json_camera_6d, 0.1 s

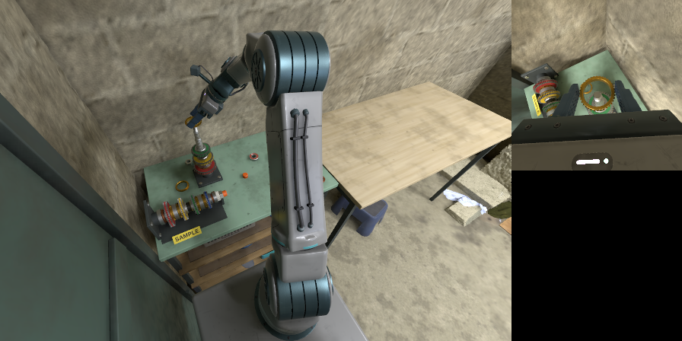R -218 -179 739, -71 48 51, -4 -75 66, 56. Camera 747, 0 -66 -75
{"arm": {"position": [-0.218, -0.179, 0.739], "rotation": [-0.702, -0.448, -0.554, -0.035, -0.755, 0.655], "gripper": 0.056}}

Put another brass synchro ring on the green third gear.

{"arm": {"position": [-0.218, -0.172, 0.746], "rotation": [-0.705, -0.451, -0.548, -0.031, -0.752, 0.659], "gripper": 0.046}}
